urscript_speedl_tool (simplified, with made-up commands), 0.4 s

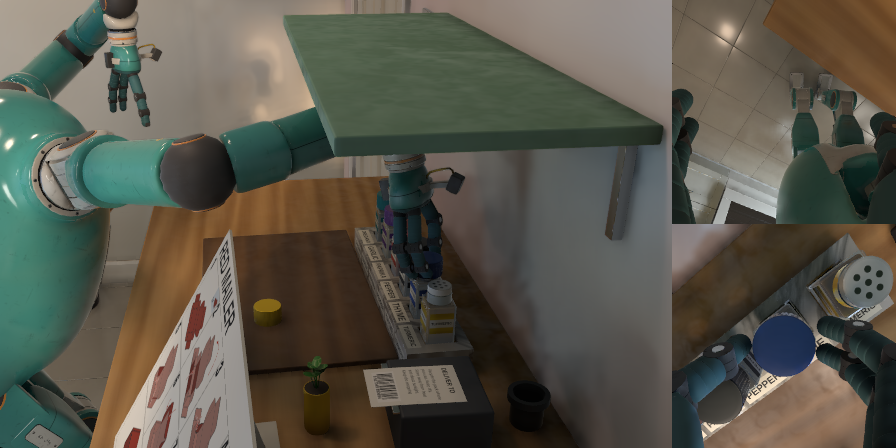R 136 492 1002, 24 96 -12, -46 0 -89, 48, tips 0 -33 145, 12 32 147, -12 32 147. L -445 422 1592, 0 100 1, 61 1 -80, 126, tips 0 75 145, 12 -74 147, -12 -74 147. Base. Camera 617, 0 40 92, 100 0 0

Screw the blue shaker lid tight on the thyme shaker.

right: speedl(in_tool([0.002, -0.001, 0.006, 0.06, -0.62, -0.39]), a=5)
right: rq_move(154)
right: set_thumb([0.000, 0.000, 0.000])
right: set_index([0.000, 0.000, 0.000])
right: set_middle([0.000, 0.000, 0.000])
left: speedl(in_tool([0.000, 0.000, 0.000, 0.00, 0.00, 0.00]), a=5)
left: rq_move(0)
left: set_thumb([0.000, 0.000, 0.000])
left: set_index([0.000, 0.000, 0.000])
left: set_middle([0.000, 0.000, 0.000])
set_base([0.000, 0.000, 0.000])
